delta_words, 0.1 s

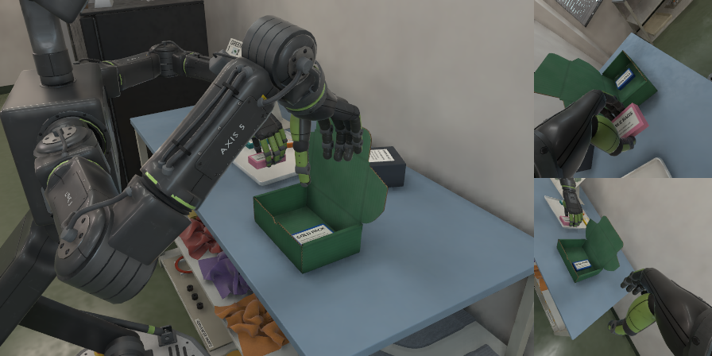R 66 314 613, 6 100 2, 54 -5 84, 67, tips 15 5 125, 21 88 125, 4 88 125, -12 88 122, -28 90 109. L -24 550 1121, 13 99 7, -47 0 88, 44, tips 16 -17 124, 21 -76 126, 4 -76 125, -12 -75 121, -27 -73 110. Base. Camera 1437, -2 48 88, 100 3 0

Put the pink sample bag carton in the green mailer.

R down 1 close 1t500500500r500500500l500500500 L right 22 down 3 near 49 tipaway 0 close 15t501481496i500513497m500505499r500503499l500499500
